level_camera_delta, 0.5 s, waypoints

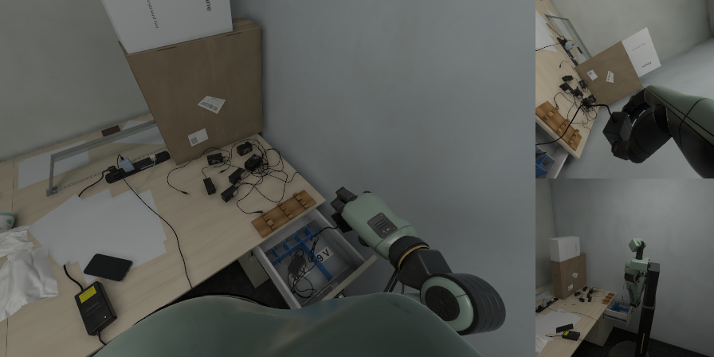R 200 478 277, 12 80 59, -57 -43 70, 46, tips 19 23 149, 31 88 150, 8 88 150, -14 51 67. Base. Head -39 50. Camera 1040, 0 77 64, 100 0 0

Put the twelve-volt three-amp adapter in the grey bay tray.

R502700514474544489486t502529493i499485497m499487496r500500500 B500500500
